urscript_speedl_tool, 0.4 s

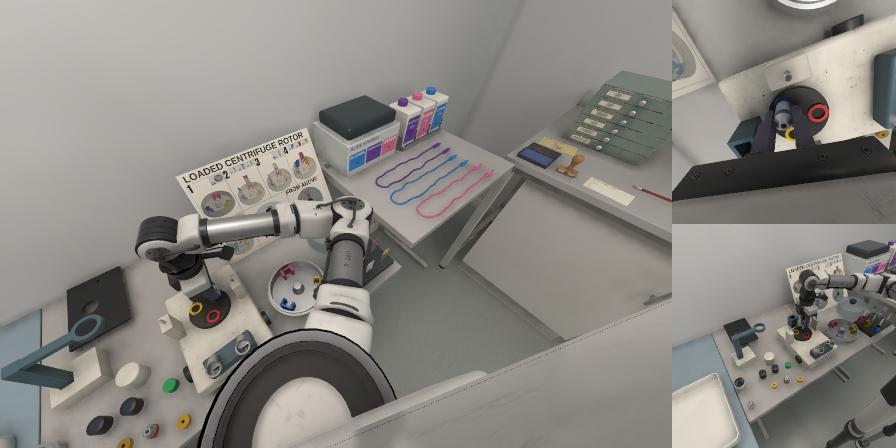R -316 566 249, 0 100 0, 55 0 -84, 22. Base. Head -17 50. Camera 1448, 0 77 64, 100 0 0

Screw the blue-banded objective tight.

speedl(in_tool([-0.001, 0.001, 0.000, 0.00, 0.00, -0.02]), a=5)
rq_move(168)
set_base([0.000, 0.000, 0.000])
set_head([0.00, 0.00])
